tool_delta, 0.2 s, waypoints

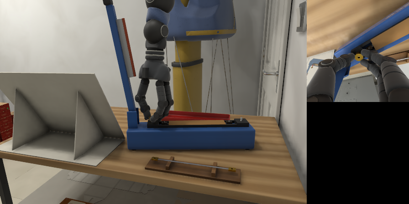R -14 247 739, -9 99 -10, 76 1 -65, 15, tips 0 -20 177, 15 18 178, -15 18 178. Base. Camera 356, -1 27 96, 100 4 0

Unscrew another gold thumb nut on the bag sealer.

R500500500499500499506t500497500i500504500m500504500 B500500500
